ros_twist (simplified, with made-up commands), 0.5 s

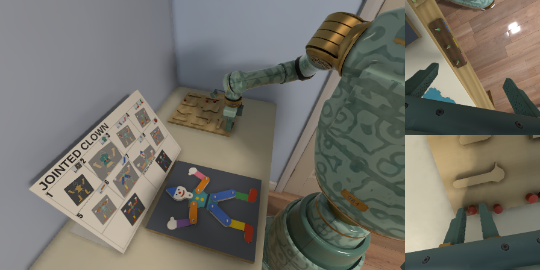R 144 -481 31, 0 0 -100, -78 -63 0, 23. L 412 119 178, 0 0 -100, 0 100 0, 110. Base. Camera 596 7 603, -39 -61 -69, -85 53 1

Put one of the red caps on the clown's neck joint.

right_twist: {linear: {x: 0.000, y: 0.000, z: -0.008}, angular: {x: 0.00, y: 0.00, z: 0.00}}
right_gripper: {position: 0.023}
left_twist: {linear: {x: 0.000, y: 0.000, z: 0.000}, angular: {x: 0.00, y: 0.00, z: 0.00}}
left_gripper: {position: 0.110}
cmd_vel: {linear: {x: 0.000, y: 0.000}, angular: {z: 0.000}}
